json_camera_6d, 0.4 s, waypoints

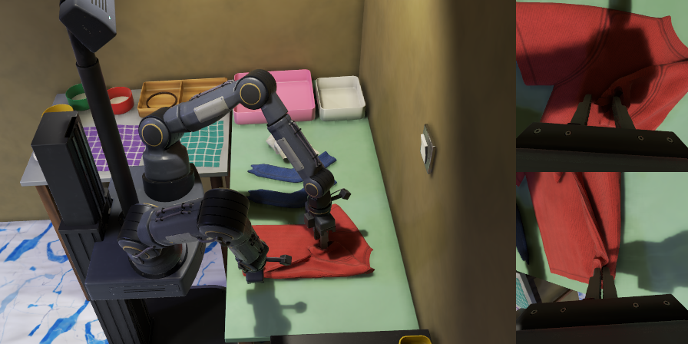R -5 277 1662, 4 32 95, 5 95 -32, 3. L 190 206 1743, 9 79 60, 35 54 -76, 35. Base. Camera 1368, -6 -73 -68
{"right": {"position": [-0.005, 0.277, 1.662], "rotation": [0.998, -0.058, -0.027, 0.046, 0.945, -0.323], "gripper": 0.003}, "left": {"position": [0.190, 0.206, 1.743], "rotation": [0.932, -0.279, 0.230, 0.351, 0.544, -0.762], "gripper": 0.035}, "base": [0.000, 0.000, 0.000]}

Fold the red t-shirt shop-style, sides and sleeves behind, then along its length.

{"right": {"position": [-0.005, 0.277, 1.662], "rotation": [0.998, -0.058, -0.027, 0.046, 0.945, -0.322], "gripper": 0.002}, "left": {"position": [0.191, 0.212, 1.741], "rotation": [0.932, -0.279, 0.230, 0.351, 0.545, -0.762], "gripper": 0.024}, "base": [0.000, 0.000, 0.000]}
